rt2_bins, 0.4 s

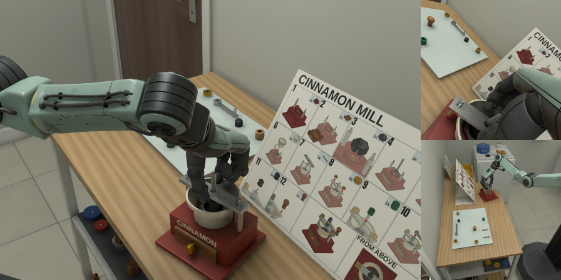R 480 -603 137, 0 0 -100, 99 16 0, 36, tips 19 29 148, 31 83 150, 8 84 150, -14 48 79. Base. Camera 47 -1087 668, 55 63 -55, 75 -66 0

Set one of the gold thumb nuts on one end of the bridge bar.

0 128 129 173 128 128 128 176 128 128 128 128 128 128 128 128 128 128 128 128 128 128 128
